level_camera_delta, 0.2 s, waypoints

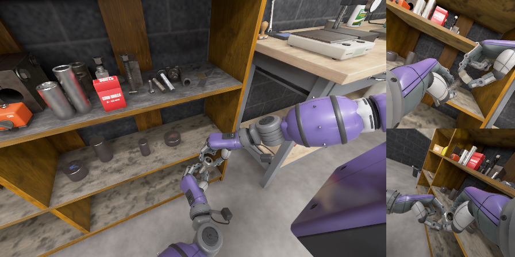R 51 447 329, -36 93 -4, -91 -34 24, 18, tips 16 23 124, 15 67 125, 6 45 63, -10 42 56. L 31 498 326, 37 33 87, 81 35 -48, 12, tips 15 -32 124, 24 -59 125, 6 -59 124, -10 -43 56. Head -36 42. Camera 1083, 0 67 74, 100 0 0

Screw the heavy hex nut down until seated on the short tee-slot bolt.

R500500500500500500501t500499500i500501500m500500500r500500500 L500499500500500500488t504475490i498510496m499511494r500500500
